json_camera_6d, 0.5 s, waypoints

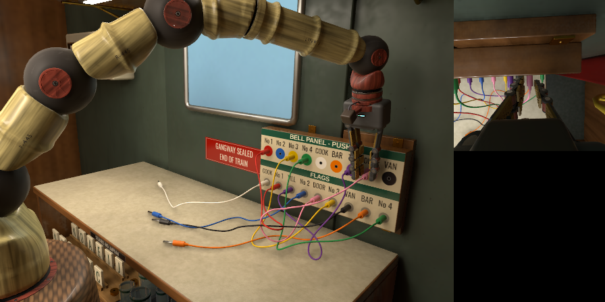R 337 49 858, 13 91 39, 71 19 -68, 23. Base. Camera 486, 1 -97 -25
{"arm": {"position": [0.337, 0.049, 0.858], "rotation": [0.690, -0.365, 0.625, 0.712, 0.186, -0.677], "gripper": 0.023}, "base": [0.000, 0.000, 0.000]}

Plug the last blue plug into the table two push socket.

{"arm": {"position": [0.323, 0.026, 0.838], "rotation": [0.684, -0.363, 0.632, 0.718, 0.185, -0.671], "gripper": 0.028}, "base": [0.000, 0.000, 0.000]}
